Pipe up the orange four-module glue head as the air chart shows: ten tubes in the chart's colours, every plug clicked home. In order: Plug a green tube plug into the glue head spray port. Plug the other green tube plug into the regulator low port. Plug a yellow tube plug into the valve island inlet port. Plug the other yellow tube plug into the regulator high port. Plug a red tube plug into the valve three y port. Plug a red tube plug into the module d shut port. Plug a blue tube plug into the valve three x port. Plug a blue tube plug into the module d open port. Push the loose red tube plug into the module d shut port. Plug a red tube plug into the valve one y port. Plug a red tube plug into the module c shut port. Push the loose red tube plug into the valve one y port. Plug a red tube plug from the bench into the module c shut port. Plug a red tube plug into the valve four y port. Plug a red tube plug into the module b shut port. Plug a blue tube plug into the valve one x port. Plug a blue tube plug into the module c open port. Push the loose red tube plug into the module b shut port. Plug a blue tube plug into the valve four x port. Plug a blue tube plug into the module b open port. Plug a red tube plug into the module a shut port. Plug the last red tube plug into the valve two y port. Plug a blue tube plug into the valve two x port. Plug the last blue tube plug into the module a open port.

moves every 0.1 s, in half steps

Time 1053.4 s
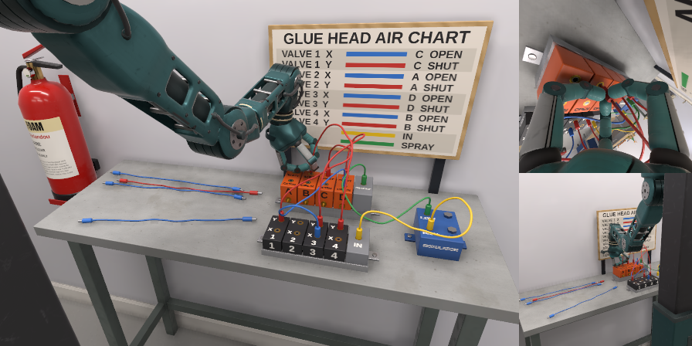C528 R525606452555584494582445486008t500491632i512507635m488507636e476554395

hold
hold
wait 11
R496504502496492510500
R493508503492484523500
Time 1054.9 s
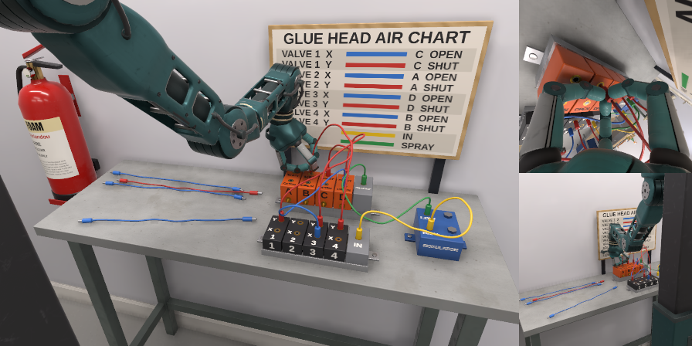C528 R525606452553585495584447488008t500491632i512507635m488507636e477554395

R494508502496486526500
R496508502500494526500
R498504501502498525500
R498504501502500525500
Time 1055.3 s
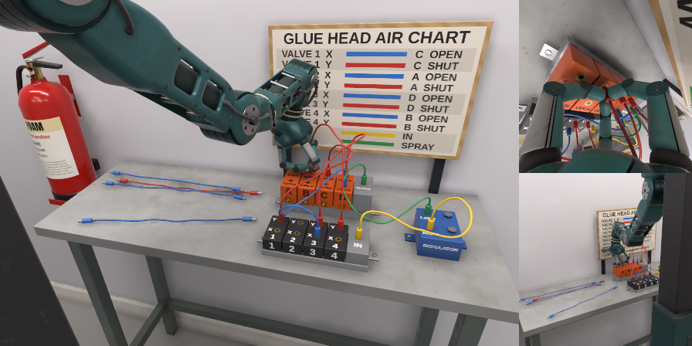C528 R524607452537593497592462494008t500491632i512507635m488507636e483548397

hold
hold
R496504500499500503500
hold
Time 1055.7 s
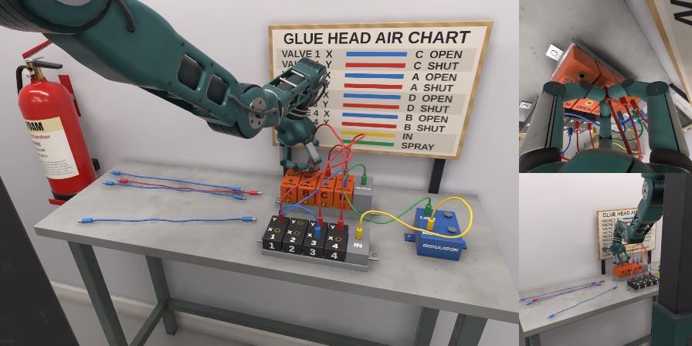C528 R524607452531595497595469493008t500491632i512507635m488507636e485546398

hold
hold
hold
hold
hold
R496504502
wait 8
R498504501
R502506499
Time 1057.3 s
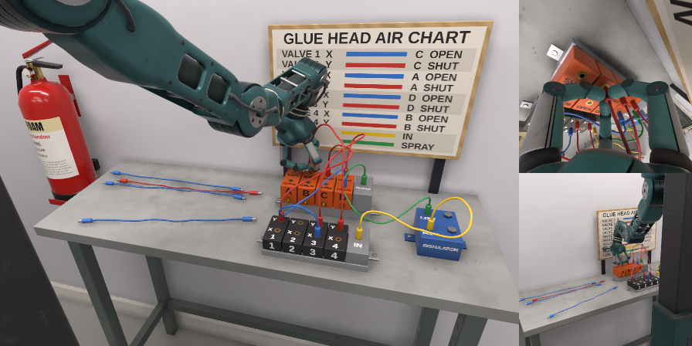C528 R524607452531595497595469493008t500491632i512507635m488507636e485546398

R504506498
R503508497
hold
hold
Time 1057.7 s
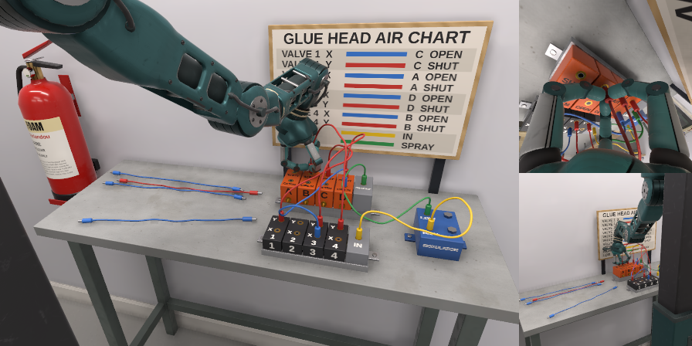C528 R524607452531595497595469493008t500491632i512507635m488507635e486546398

Rm509495494
hold
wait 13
R500500500500500500500
hold
